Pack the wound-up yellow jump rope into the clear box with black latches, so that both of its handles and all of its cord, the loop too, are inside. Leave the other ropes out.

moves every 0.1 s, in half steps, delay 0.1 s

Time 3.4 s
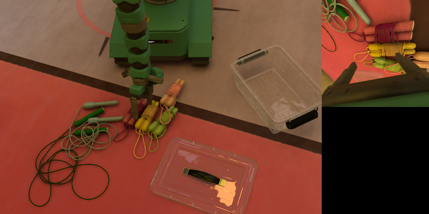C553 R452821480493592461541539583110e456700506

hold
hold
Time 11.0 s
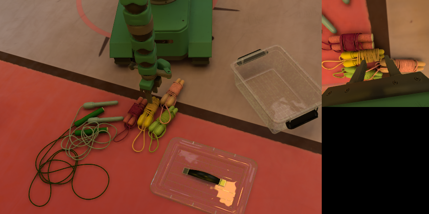C553 R461827502499600492535508593050e462702505

R498522490
R499522498498502501500
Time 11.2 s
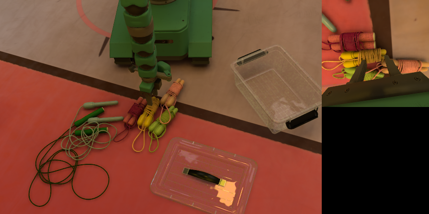C553 R461830500499600491535509593050e462703505

R501520502
R501516502499500498500
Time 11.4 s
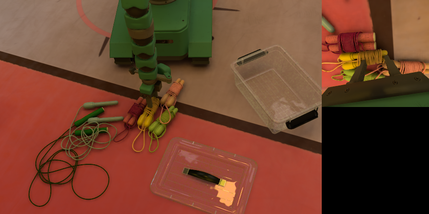C553 R461833500498600491536509593050e462706506

hold
hold
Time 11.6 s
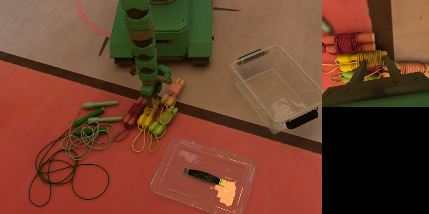C553 R461834500499600491536509593050e462708506

hold
hold
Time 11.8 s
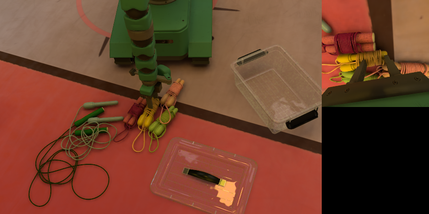C553 R461834500499600491536509593050e461708507

R501500502500500500485
R502500506
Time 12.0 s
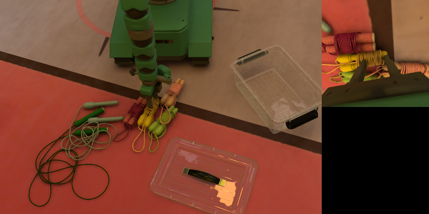C553 R461834500499600491536509593050e461708507

R504500509499500503500
R504498509
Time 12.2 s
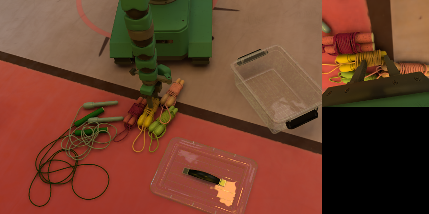C553 R461834501499600491536509593036e461709507

hold
hold
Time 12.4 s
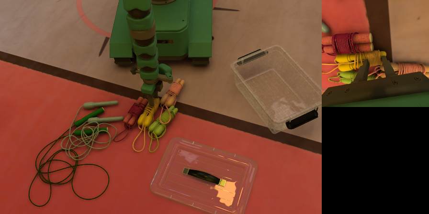C553 R461834502498600490536510593036e463709507

hold
hold
hold
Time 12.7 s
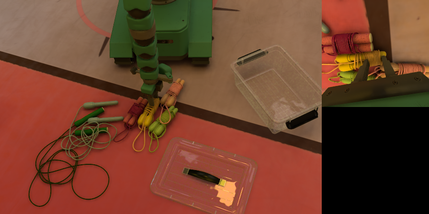C553 R461834502498600490536510593036e463709507

R502500506
R504500514
R504500520
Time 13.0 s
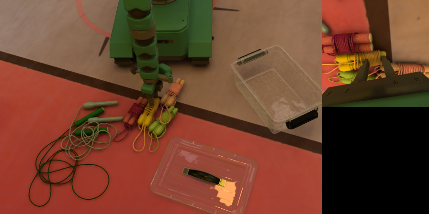C553 R462835502498599490536510593036e463709507

R506500524
R507500523
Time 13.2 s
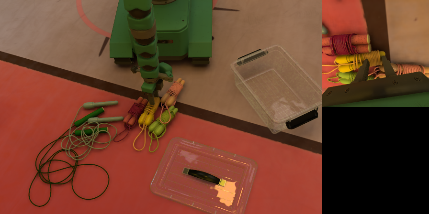C553 R462835504498599490536510593036e464709508

R507500523
hold
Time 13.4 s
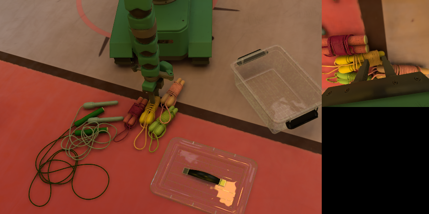C553 R463835505498599489536511593036e464709508

R502500510
hold
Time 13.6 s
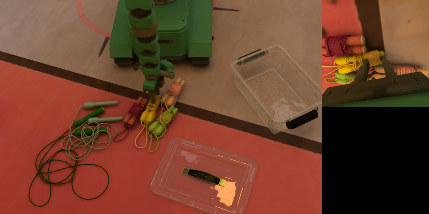C553 R463835507498599489536511593036e465709509

hold
R502500514
R506500524
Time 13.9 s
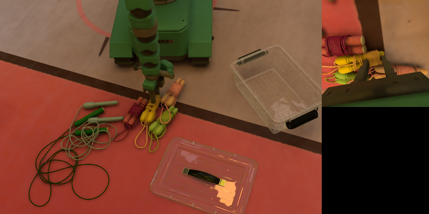C553 R463835507498599489536511593036e465709509

R508500529
R510498530
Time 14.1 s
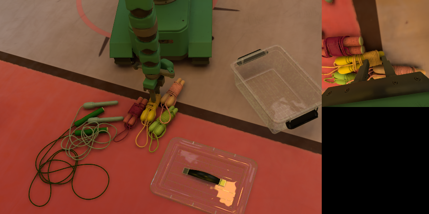C553 R464835509498599489536511593036e465709509

R510498530
R507498527
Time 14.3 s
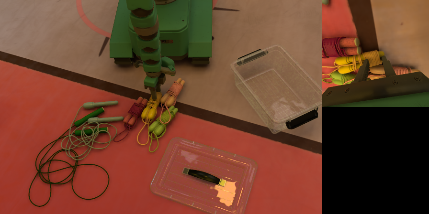C553 R465835511498599489536511593036e466710510

R502488516
R499476503502500499510
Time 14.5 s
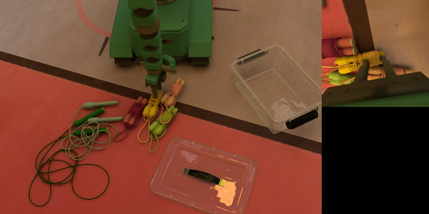C553 R465835514498599490536510593036e466710511

R493472479504498498500
R486476460507496497500
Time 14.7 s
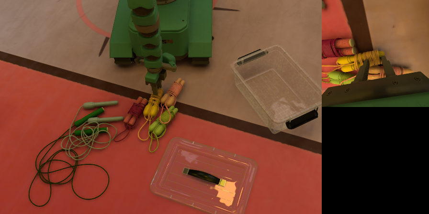C553 R465832515498600490536510593035e466708510

R486482460508496499500
R490486470504496500500
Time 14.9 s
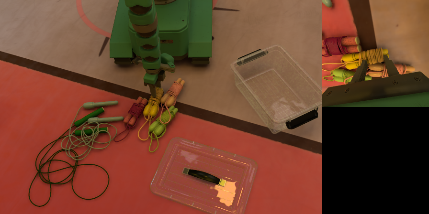C553 R464830511499600493535507594046e464705508

R494492485502498499500
hold
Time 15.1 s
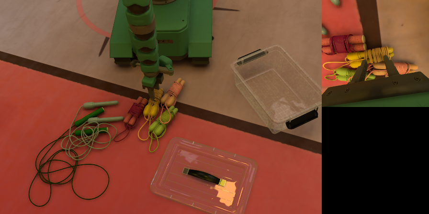C553 R463829508499600495533505594046e463703506

hold
hold
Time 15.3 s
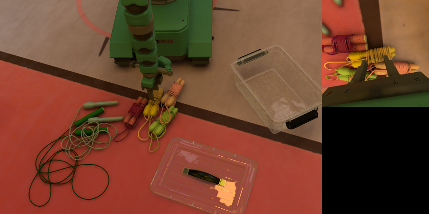C553 R462829507500600495533505594046e462703506

R501502491498496501504
R501508487498492501500
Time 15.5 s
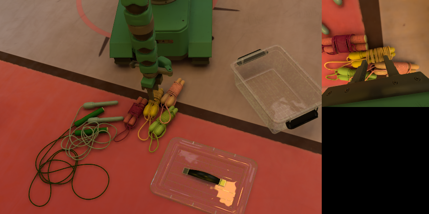C553 R462829507500600495533505594046e462703506

R500516489498492501500
R500522494
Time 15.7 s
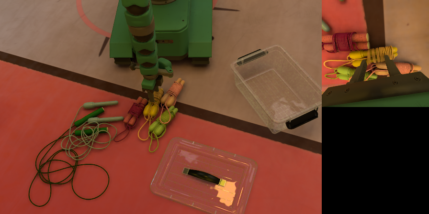C553 R462830505500600494530506595050e463704506

R500522500
R500516504
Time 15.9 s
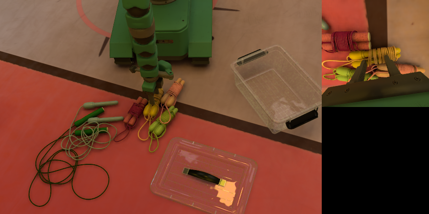C553 R462833504500600494529506596050e463706506

R501508502
hold
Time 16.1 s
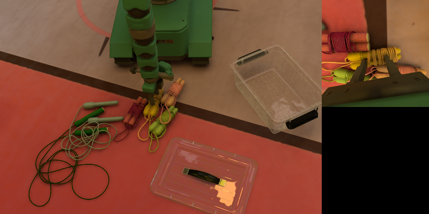C553 R462834505500600494529506596050e463708507

hold
hold
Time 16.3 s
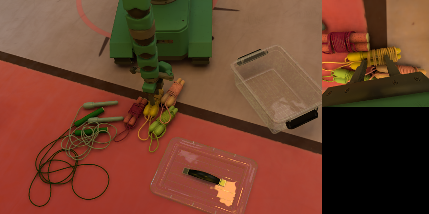C553 R463834505500600494529506596050e463708507

R500502500498500501490
R500502500498500501490
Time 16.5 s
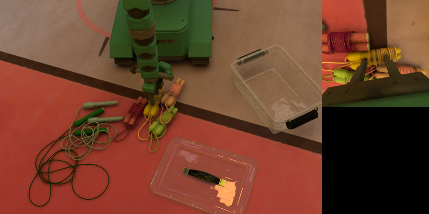C553 R462834505500600494529506596050e463708507

R500504500498500501490
R499502498498500501490
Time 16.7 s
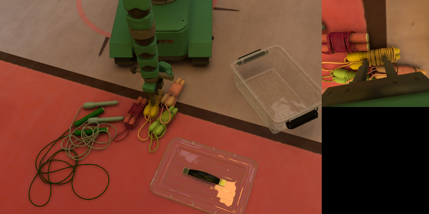C553 R463834505500600494529506596040e463708507

R499502498498500501490
R499502498498500501490
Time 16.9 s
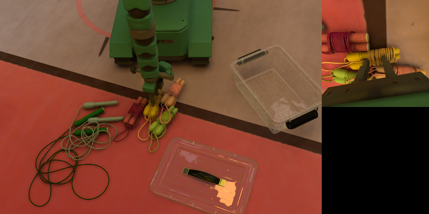C553 R463834505499600494529506596030e463708507

R498502496498500501490
R498502496498500501490
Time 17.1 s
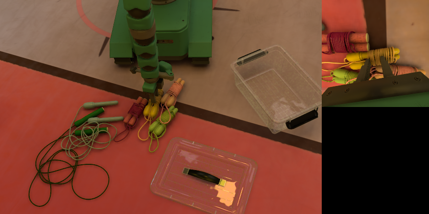C553 R463834505499600494529506596021e463708507

R498502496498500501490
R499502498498500501490
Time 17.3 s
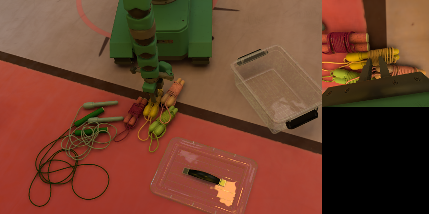C553 R462834505499600494528506596017e463708507

R499502498498500501492
R500502496498500501492
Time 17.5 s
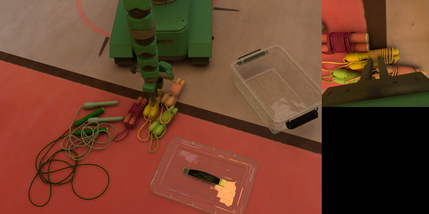C553 R462834505499600494528506596015e463708507

R500502496500500500492
hold
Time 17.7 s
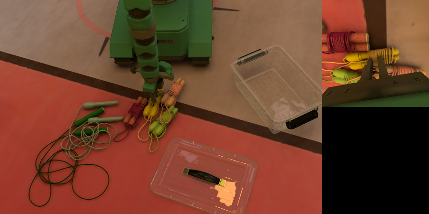C553 R463834505499600494528506596015e463709507

hold
R498490496498502501504
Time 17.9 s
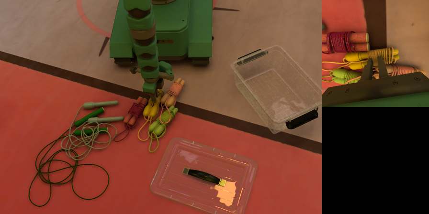C553 R463834505499600495528505596015e463709507

R498474496
R499458498
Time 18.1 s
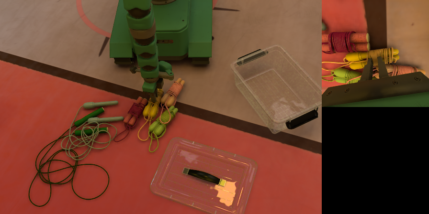C553 R462833504499600494528506596015e463708507

R501442502
R503420501
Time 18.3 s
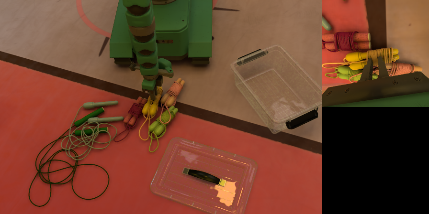C553 R462828505499600494529506596016e463704506

R503400497500500500500
R509390501500500500500
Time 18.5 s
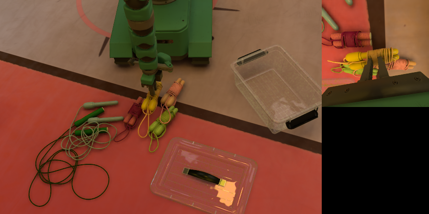C553 R463819505499600493528507596016e463696504

R516388502500500500500
R523388499497500499500
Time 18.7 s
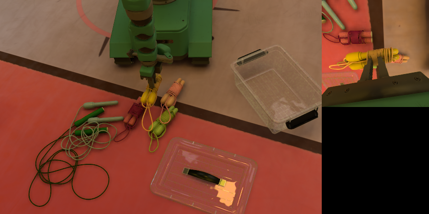C553 R464807505499600492528508596016e463685503

R530392500496500500500
R532398504496498500500
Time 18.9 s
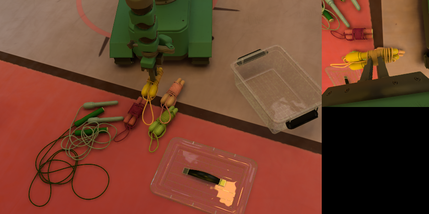C553 R466796505499600491528509596016e464673502

R529410501496498500500
R522434500
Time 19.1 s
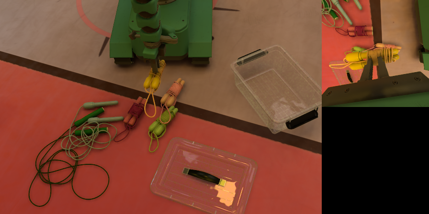C553 R470785506499599489527511596016e467663503

R513458501498500501500
R506478500
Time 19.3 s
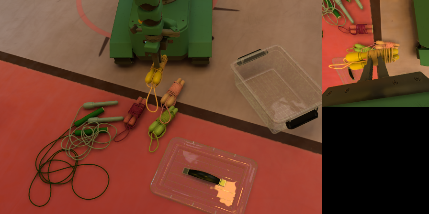C553 R472779506499599489527511596016e469655503

hold
hold
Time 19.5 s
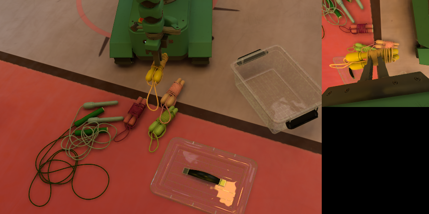C553 R472778506499599488527512596016e471653504

hold
R502496499
R513496499497500499500
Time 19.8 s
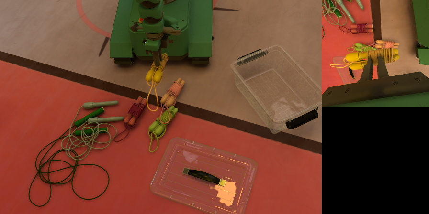C553 R472778506499599488527512596016e471653504

R530496498497500497500
R555494497494498496500
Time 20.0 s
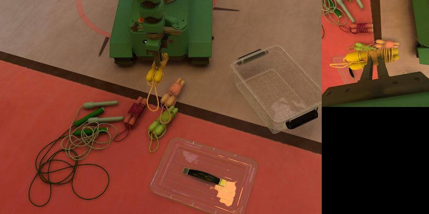C553 R474778505500599488527512596016e471653504

R580492495491496495500
R600492495491496493500
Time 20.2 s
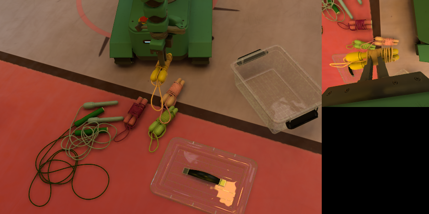C553 R479777505501599486527513595015e476653504

R607492496490496491500
R611492497490496491500
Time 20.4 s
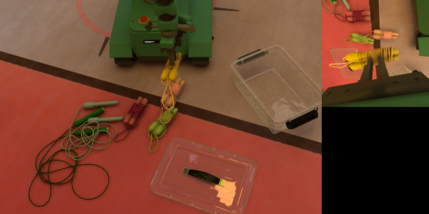C553 R490777504503598483526516595015e485653505

R611492497492496490500
R612494499492496490500e574504521
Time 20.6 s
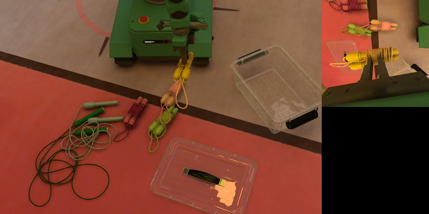C553 R502776504506598479525519595015e495653506

R611494501492496490500
R613494505494496490500
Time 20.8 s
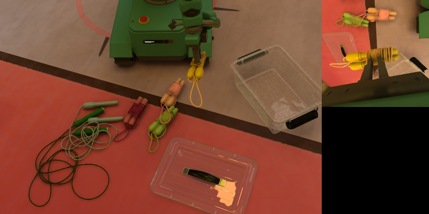C553 R514776503509597477524521595014e504653509

R613494507496496491500
R610496510497496493500
